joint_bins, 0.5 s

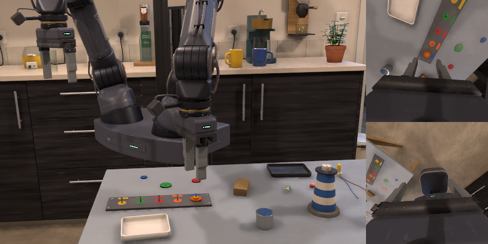R joints -46 42 -2 64 -13 89 46, 437 89 253, 0 0 -100, 0 -100 0, 110. L joints 25 18 -16 95 -13 55 -58, 374 493 76, 0 0 -100, -42 -91 0, 48. Torso joints 402. Camera 943 979 374, -72 -65 -25, -67 74 -2

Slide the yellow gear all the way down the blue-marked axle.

128 128 128 128 128 128 128 255 121 114 130 115 125 156 130 139 128
